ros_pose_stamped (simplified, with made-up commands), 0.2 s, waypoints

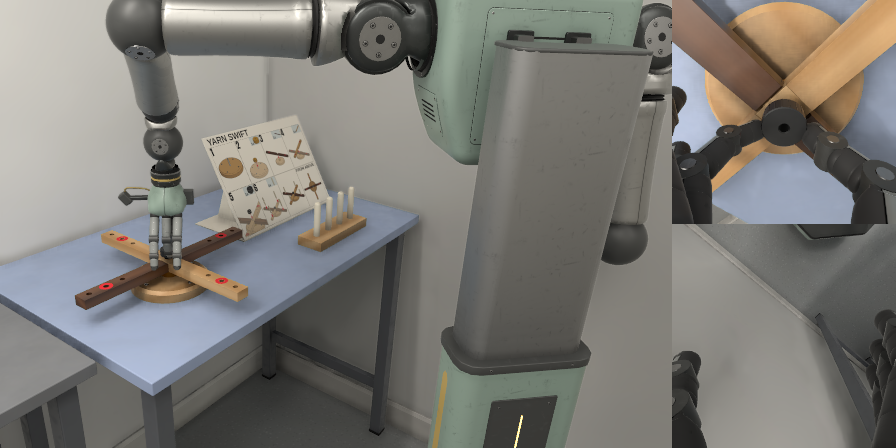R 366 -238 904, 1 0 -100, 0 100 0, 126, tips 0 -75 145, 23 74 147, 0 74 147, -23 74 147. L 326 586 921, 0 -1 -100, 100 -6 0, 26, tips 0 22 144, 23 -78 145, 0 -21 146, -23 -82 144. Base. Camera -853 467 1477, 90 -19 -39, -18 -98 5
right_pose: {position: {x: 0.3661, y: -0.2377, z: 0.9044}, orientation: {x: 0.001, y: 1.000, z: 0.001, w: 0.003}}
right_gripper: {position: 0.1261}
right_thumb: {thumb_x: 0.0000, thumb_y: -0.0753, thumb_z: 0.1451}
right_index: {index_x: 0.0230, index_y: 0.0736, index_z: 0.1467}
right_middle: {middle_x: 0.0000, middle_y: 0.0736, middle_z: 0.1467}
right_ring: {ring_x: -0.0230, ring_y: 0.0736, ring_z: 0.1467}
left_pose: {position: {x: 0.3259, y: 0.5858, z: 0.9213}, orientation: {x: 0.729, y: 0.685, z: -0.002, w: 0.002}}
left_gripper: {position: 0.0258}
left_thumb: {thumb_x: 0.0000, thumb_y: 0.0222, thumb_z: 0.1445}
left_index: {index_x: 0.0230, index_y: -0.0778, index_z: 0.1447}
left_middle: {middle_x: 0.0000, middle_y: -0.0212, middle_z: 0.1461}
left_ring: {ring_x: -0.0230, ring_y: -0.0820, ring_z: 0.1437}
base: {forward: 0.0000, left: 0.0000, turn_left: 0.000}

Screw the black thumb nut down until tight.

right_pose: {position: {x: 0.3664, y: -0.2369, z: 0.9046}, orientation: {x: 0.001, y: 1.000, z: 0.001, w: 0.003}}
left_pose: {position: {x: 0.3257, y: 0.5911, z: 0.9217}, orientation: {x: 0.735, y: 0.678, z: 0.001, w: -0.002}}
left_gripper: {position: 0.0111}
left_thumb: {thumb_x: 0.0000, thumb_y: 0.0086, thumb_z: 0.1396}
left_index: {index_x: 0.0230, index_y: -0.0783, index_z: 0.1448}
left_middle: {middle_x: 0.0000, middle_y: 0.0011, middle_z: 0.1373}
left_ring: {ring_x: -0.0230, ring_y: -0.0817, ring_z: 0.1439}
base: {forward: 0.0001, left: 0.0000, turn_left: 0.000}
